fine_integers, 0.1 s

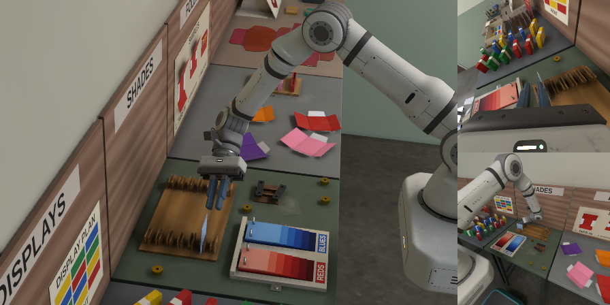R 614 27 117, 3 82 -57, 95 -21 -25, 14. Base. Camera 413 1366 1067, 11 -85 -51, -99 -16 5
61398,2691,11749,-18638,-13092,-7239,1382,0,0,0

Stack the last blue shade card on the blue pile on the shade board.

62407,3007,11593,-18255,-15137,-7350,1382,8,0,0
